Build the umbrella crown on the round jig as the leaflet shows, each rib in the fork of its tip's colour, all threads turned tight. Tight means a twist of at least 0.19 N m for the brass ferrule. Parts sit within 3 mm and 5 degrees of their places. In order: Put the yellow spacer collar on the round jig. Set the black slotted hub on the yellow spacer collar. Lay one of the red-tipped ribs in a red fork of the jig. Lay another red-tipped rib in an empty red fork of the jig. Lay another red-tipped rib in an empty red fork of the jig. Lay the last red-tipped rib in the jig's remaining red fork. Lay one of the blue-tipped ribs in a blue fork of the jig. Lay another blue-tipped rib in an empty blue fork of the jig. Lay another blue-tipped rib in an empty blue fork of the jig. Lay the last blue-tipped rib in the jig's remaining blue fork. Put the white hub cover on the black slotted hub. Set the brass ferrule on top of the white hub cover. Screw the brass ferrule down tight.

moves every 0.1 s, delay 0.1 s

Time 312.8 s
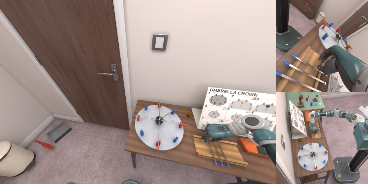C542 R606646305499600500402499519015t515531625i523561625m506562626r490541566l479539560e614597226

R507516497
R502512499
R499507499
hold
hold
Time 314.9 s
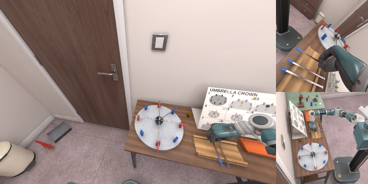C542 R608638304499600500402500521000t515540624i524555625m506555625r490541560l479540554e615595225

R449475515500512499500r500501497l500501498
R438492518500515500500
R434499519500516500500e493512507
R434500518500516500500r500501499l500501498
R434499518501516500500
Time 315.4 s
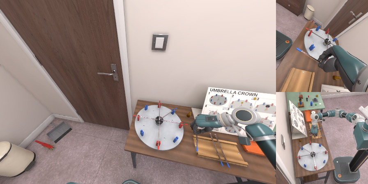C542 R581629312501600499409501542000t515540624i524555625m506555625r490541557l478541552e614597227

R434500518501516501500
R434500519501516501500
R434500519500516500500
R433499519500516500500
R433499518500516500500
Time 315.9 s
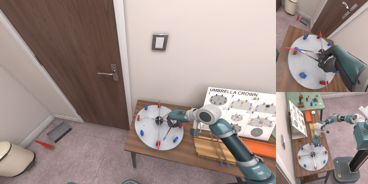C542 R548629322500600500424501565000t515540624i524555625m506555625r490542556l478542551e606606239

R434500518501516501500
R441506516501515500500
R452515513500512500500
R468520508500508500500
R485521503
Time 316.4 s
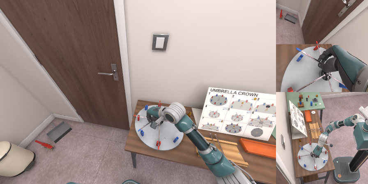C542 R520633329500600499442500581000t515540624i524555625m506555625r490542556l478542551e589616256

R496516500
hold
hold
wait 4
Rt503517493i497490496m500492496r499501500
hold
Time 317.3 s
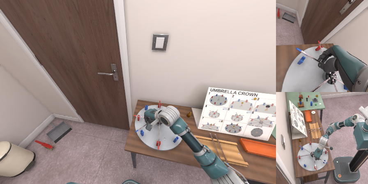C542 R518638330500600500443500582000t515540624i524555625m506555625r490542556l478542551e585618255

hold
R503501494500501500500
R507502489
R508502488500501501500
R506502491500501501500
